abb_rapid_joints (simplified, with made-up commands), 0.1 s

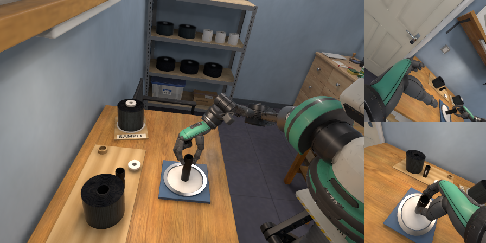R joints 5 60 16 136 -119 77 -129, 448 -259 101, 9 35 -93, 99 -16 3, 21, tips 15 27 124, 24 63 125, 6 62 125, -10 43 56, -22 42 51. L joints 12 29 46 129 92 -81 64, 418 304 268, 26 -96 -11, -96 -27 10, 96, tips 15 12 123, 21 -106 124, 4 -106 125, -13 -107 122, -28 -104 102. Torso joints 210. Base. Camera 663 275 639, -26 -79 -56, -97 23 12
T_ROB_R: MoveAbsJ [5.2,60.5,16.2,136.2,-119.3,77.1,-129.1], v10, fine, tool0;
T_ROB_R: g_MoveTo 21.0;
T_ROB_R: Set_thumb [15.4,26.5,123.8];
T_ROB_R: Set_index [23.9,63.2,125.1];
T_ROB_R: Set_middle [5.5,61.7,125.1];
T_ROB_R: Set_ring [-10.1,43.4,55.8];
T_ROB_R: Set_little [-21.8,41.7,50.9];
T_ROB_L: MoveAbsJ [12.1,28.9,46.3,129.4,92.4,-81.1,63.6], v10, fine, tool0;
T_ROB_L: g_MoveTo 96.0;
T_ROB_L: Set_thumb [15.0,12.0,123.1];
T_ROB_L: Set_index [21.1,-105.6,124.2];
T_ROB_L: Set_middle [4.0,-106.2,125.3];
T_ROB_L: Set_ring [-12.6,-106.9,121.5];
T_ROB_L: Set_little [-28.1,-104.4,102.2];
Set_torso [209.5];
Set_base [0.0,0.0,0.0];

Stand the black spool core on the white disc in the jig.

T_ROB_R: MoveAbsJ [4.1,59.9,16.3,136.0,-120.0,76.5,-129.7], v50, fine, tool0;
T_ROB_R: g_MoveTo 5.5;
T_ROB_R: Set_thumb [16.9,49.3,116.1];
T_ROB_R: Set_index [21.9,50.9,121.0];
T_ROB_R: Set_middle [5.3,50.2,120.2];
T_ROB_R: Set_ring [-10.2,43.6,55.5];
T_ROB_R: Set_little [-21.2,40.8,51.5];
T_ROB_L: MoveAbsJ [12.2,28.9,46.1,129.4,92.3,-81.0,63.6], v10, fine, tool0;
Set_base [0.0,0.1,0.0];
